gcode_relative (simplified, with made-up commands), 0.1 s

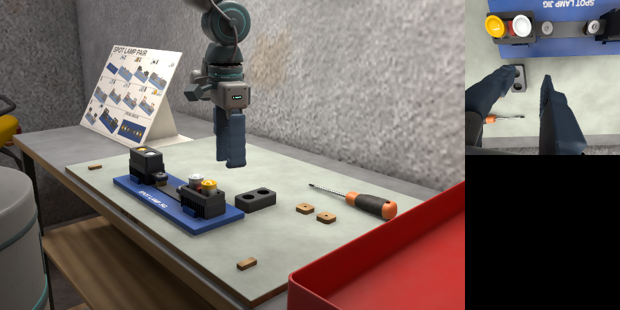R 479 -207 103, 0 0 -100, 38 92 1, 48. Base. Camera -69 -811 362, 65 69 -30, 73 -68 0

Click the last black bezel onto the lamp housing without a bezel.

G91 G1 X5.1 Y-14.9 Z-9.9 A-0.3 B0.4 C6.0 S47.9
